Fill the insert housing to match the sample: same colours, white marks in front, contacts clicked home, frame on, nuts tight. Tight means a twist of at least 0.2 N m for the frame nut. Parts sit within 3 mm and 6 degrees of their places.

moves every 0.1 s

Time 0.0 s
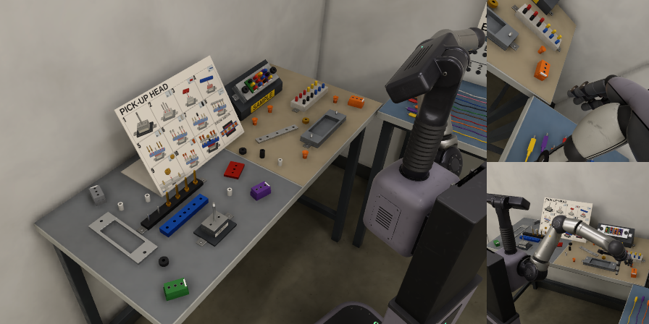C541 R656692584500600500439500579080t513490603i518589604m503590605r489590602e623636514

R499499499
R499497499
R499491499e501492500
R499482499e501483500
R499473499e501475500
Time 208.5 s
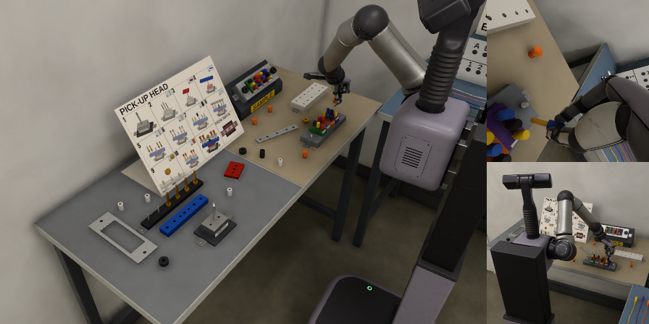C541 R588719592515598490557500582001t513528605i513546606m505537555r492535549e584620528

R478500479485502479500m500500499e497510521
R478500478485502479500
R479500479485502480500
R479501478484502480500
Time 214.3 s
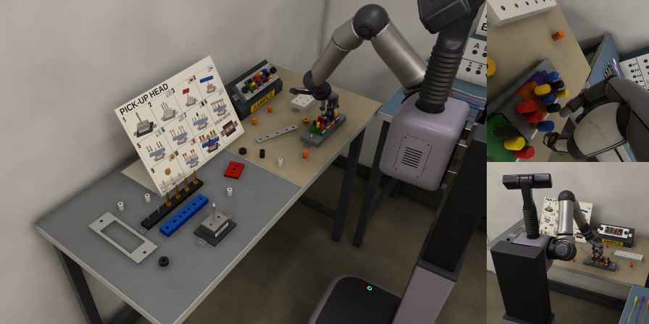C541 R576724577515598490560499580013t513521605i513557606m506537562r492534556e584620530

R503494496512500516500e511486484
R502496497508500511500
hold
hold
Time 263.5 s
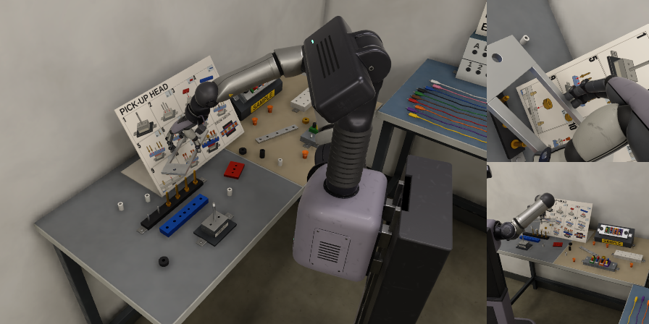C541 R463704506512599497404512525066t512500605i520579605m505579605r492536547e548633507

B471442456
B469439454
B469437452
B469436451
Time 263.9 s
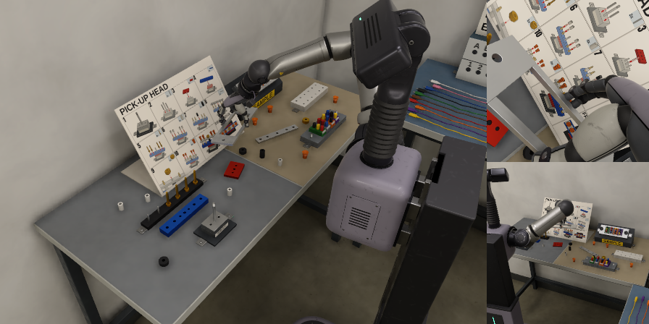C541 R495704535511599495407512536066t512500605i520579605m505579605r492536547e583633528

B469437452
B469439454
B471443456
B474447459
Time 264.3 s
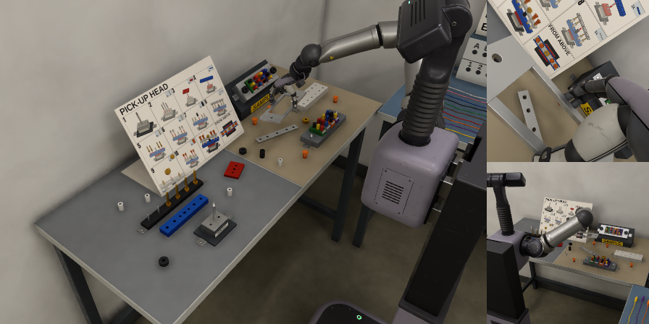C541 R539704565510599493414512550066t512500605i520579605m505579605r492536547e621633543

B477452463
B480458468
B483465474
B487473480
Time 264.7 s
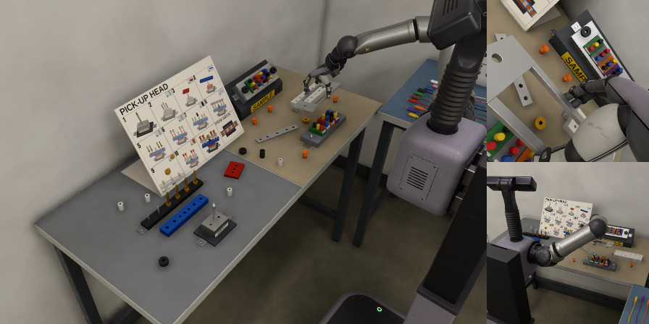C541 R567704580509599492419512557066t512500605i520579605m505579605r492536547e648633551

Rt500525498m501488499r500501500 B491481486
B495490492
hold
hold
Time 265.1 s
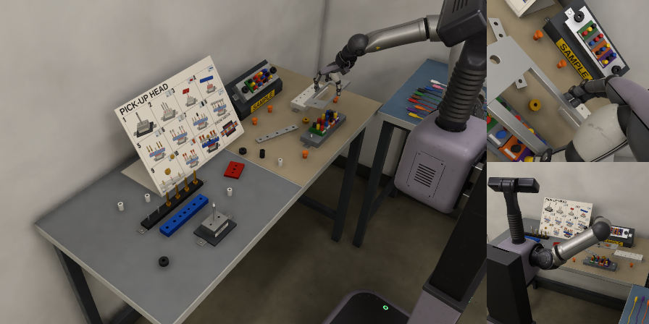C541 R574704583509599492420512559066t511500604i520579605m507579605r492536547e657633553

hold
hold
Rt502525499i498486500
hold
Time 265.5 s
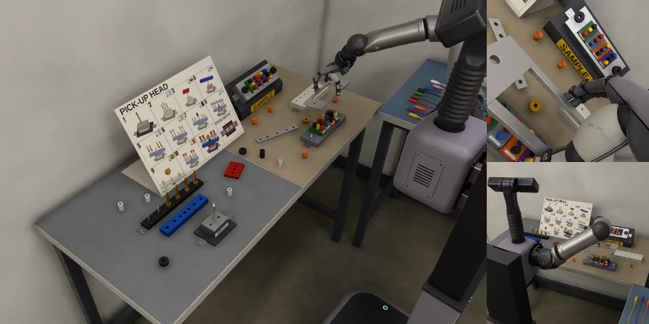C541 R573704583509599492420512559066t511500604i520579605m507579605r492537547e657633553

hold
hold
R501511500t503525499
R502524501
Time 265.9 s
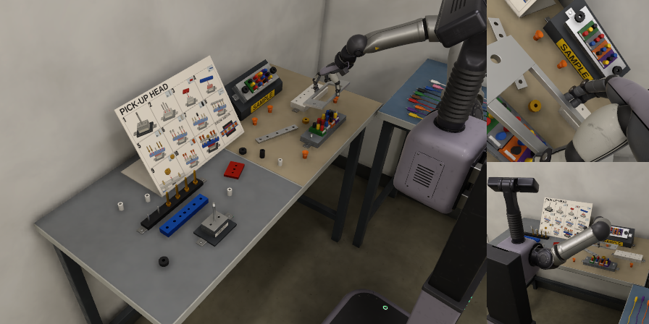C541 R573705583509599492420512559066t512500604i520579605m507579605r492537547e656634553

R503539502500501500500
R503546502
R503544502501501500500
R502536501501501500500
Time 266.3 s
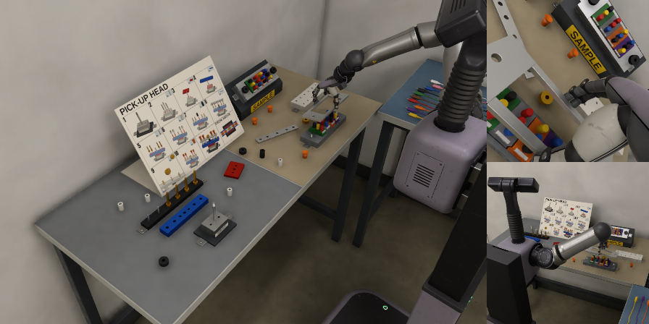C541 R574719584510599492421512560066t513500604i520579605m506579605r492537547e653637555

R501522500
hold
hold
hold
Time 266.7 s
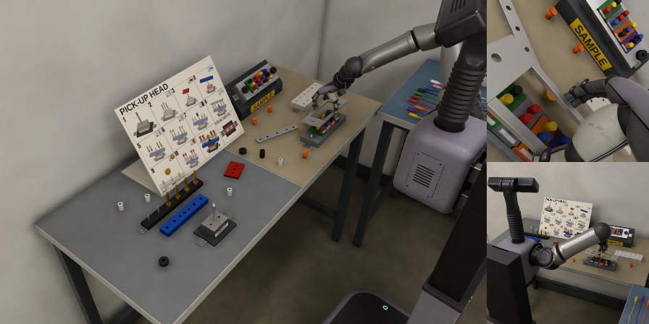C541 R575724584509599493421512560066t513500604i520579605m506579605r492537547e651638556

hold
R500508496
R499515493501500499500
R499516493
hold
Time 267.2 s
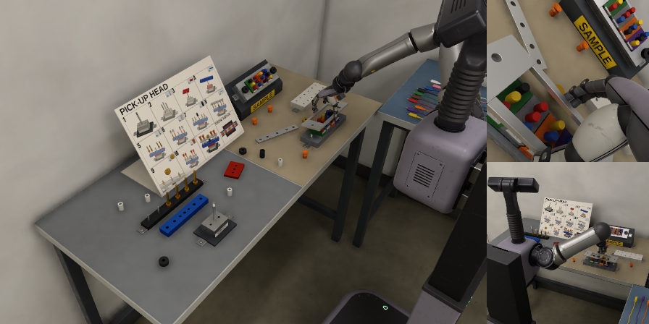C541 R575727583510599493421512560066t513500604i520579605m506579605r492537547e649639557

R499503497501500500500
Rt502526499m499489500
hold
hold
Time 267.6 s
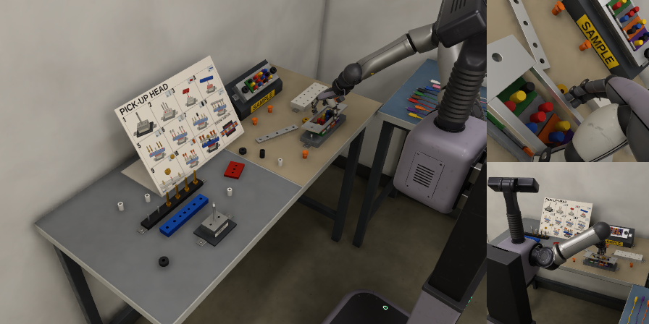C541 R574728582510599494421512560066t513500604i520579605m506579606r492537547e648639557

hold
R500502499
R500506499501499500500
R500510499
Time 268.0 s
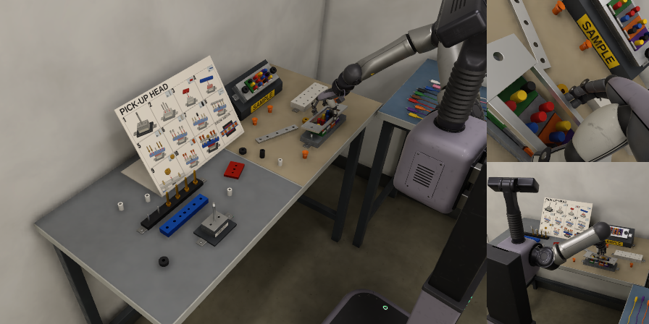C541 R574729582510599494421511560066t513500604i519579605m506579606r492537547e648639557

R499511499
R499509499
R500506498
hold
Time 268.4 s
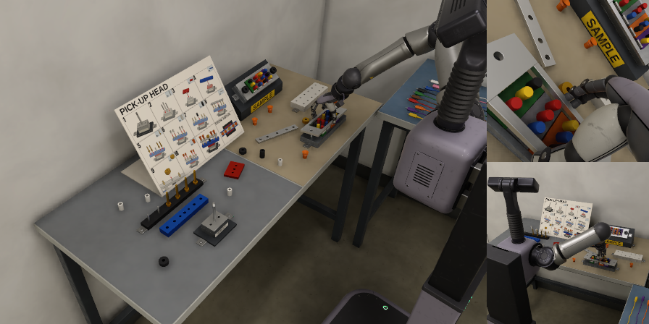C541 R574733582510599495420511560066t513500604i519579605m506579606r492537547e647641558

R502501497
R502500497502500502500
R502500497503500503500
R502501498504500505500
